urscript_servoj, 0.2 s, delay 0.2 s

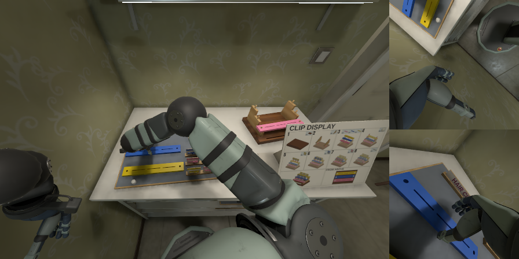R joints 117 -16 39 78 53 -2 24, 576 -2 46, 0 0 -100, 94 -34 0, 60, tips 12 3 104, 18 76 105, 4 76 105, -11 76 103. L joints 162 23 41 133 70 -51 -32, 265 250 226, -71 44 -55, -62 0 79, 81, tips 13 10 103, 18 -89 104, 3 -90 105, -11 -90 102. Torso joints 713. Base. Head -26 47. Camera 126 -33 606, 61 -30 -73, -43 -90 0
servoj([2.0341, -0.2756, 0.6820, 1.3633, 0.9215, -0.0334, 0.4177]) # right
rq_move(64) # right
set_thumb([0.012, 0.003, 0.104]) # right
set_index([0.018, 0.076, 0.105]) # right
set_middle([0.004, 0.076, 0.105]) # right
set_ring([-0.011, 0.076, 0.103]) # right
servoj([2.8293, 0.4071, 0.7100, 2.3267, 1.2241, -0.8885, -0.5518]) # left
rq_move(0) # left
set_thumb([0.013, 0.010, 0.103]) # left
set_index([0.018, -0.089, 0.104]) # left
set_middle([0.003, -0.090, 0.105]) # left
set_ring([-0.011, -0.090, 0.102]) # left
set_torso([0.713])
set_base([0.000, 0.000, 0.0000])
set_head([-0.4492, 0.8212])

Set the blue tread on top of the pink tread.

servoj([1.9561, -0.2507, 0.7230, 1.3527, 0.9689, 0.0485, 0.3974]) # right
rq_move(63) # right
set_thumb([0.013, 0.003, 0.105]) # right
servoj([2.8292, 0.4082, 0.7101, 2.3283, 1.2236, -0.8875, -0.5504]) # left
